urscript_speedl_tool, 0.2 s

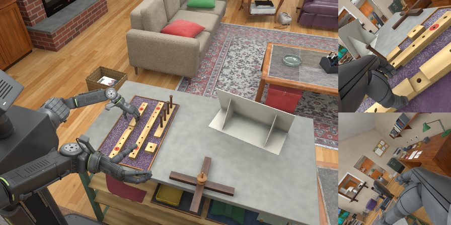R -86 628 477, 89 1 46, 46 15 -88, 81, tips 13 -10 103, 18 89 104, 3 90 105, -11 90 102, -24 88 86. L -229 1109 1132, 12 99 -4, -94 12 32, 50, tips 12 -8 104, 18 -70 105, 3 -71 105, -11 -71 102, -23 -73 92. Base. Camera 1165, -1 68 73, 100 1 0

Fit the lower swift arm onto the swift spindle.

speedl(in_tool([0.000, 0.000, 0.000, 0.00, 0.00, 0.00]), a=5) # right
rq_move(0) # right
set_thumb([0.000, 0.000, 0.000]) # right
set_index([0.000, 0.000, 0.000]) # right
set_middle([0.000, 0.000, 0.000]) # right
set_ring([0.000, 0.000, 0.000]) # right
set_little([0.000, 0.000, 0.000]) # right
speedl(in_tool([-0.006, -0.002, 0.044, 0.00, 0.01, 0.02]), a=5) # left
rq_move(98) # left
set_thumb([0.000, 0.000, 0.000]) # left
set_index([0.000, 0.000, 0.000]) # left
set_middle([0.000, 0.000, 0.000]) # left
set_ring([0.000, 0.000, 0.000]) # left
set_little([0.000, 0.000, 0.000]) # left
set_base([0.000, 0.000, 0.00])
